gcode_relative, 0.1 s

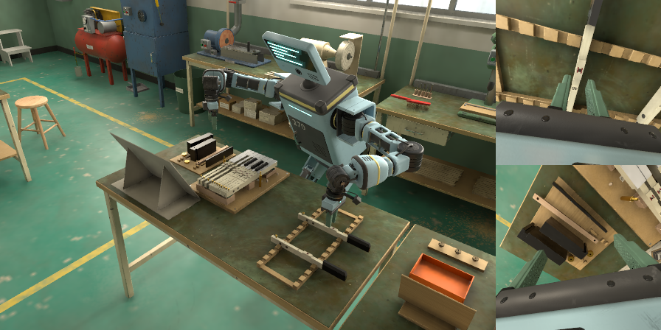R 490 -288 223, 0 0 -100, 35 94 1, 110. L 406 497 69, 0 0 -100, 96 27 0, 26. Base. Camera 1375 1306 1032, -49 -71 -50, -83 56 1

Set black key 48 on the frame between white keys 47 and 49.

T2 G91 G1 X0.0 Y0.0 Z-4.8
